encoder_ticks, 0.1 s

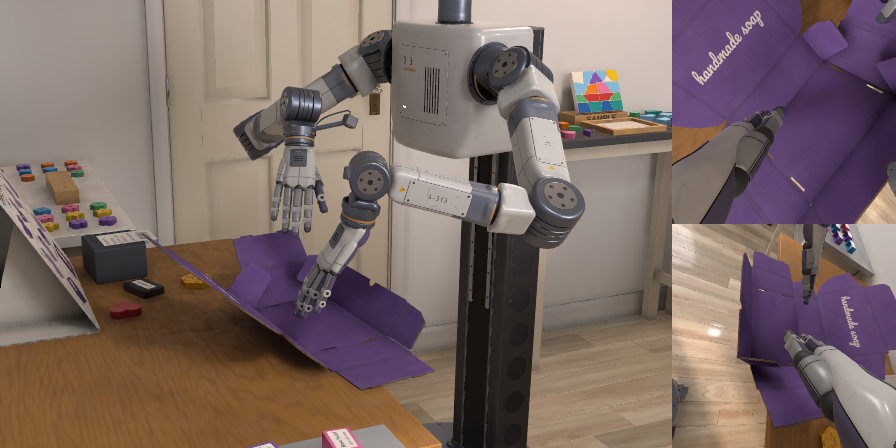R joints 54 25 -63 119 54 -91 26, 419 -5 972, -14 -18 -97, 59 77 -23, 30, tips 55 104 75, 27 144 97, 4 153 102, -17 142 101, -40 123 85. L joints 34 46 -32 101 61 -92 11, 492 275 911, -44 6 -90, -83 37 42, 30, tips 55 -104 75, 27 -144 96, 4 -153 102, -18 -145 97, -39 -121 88. Torso joints 746. Base. Camera 1378 1544 1493, -53 -80 -28, -83 55 0
2667,2330,1329,3397,2661,1010,2348,30,55,104,75,27,144,97,4,153,102,-17,142,101,-40,123,85,2436,2574,1684,3192,2742,997,2170,30,55,-104,75,27,-144,96,4,-153,102,-18,-145,97,-39,-121,88,746,0,0,2048

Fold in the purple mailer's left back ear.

2675,2223,1296,3299,2607,969,2454,30,55,104,75,27,144,96,4,154,102,-18,145,98,-40,123,85,2412,2601,1739,3127,2779,1070,1987,29,56,-104,74,27,-144,96,4,-153,102,-18,-145,97,-40,-123,85,747,0,0,2048
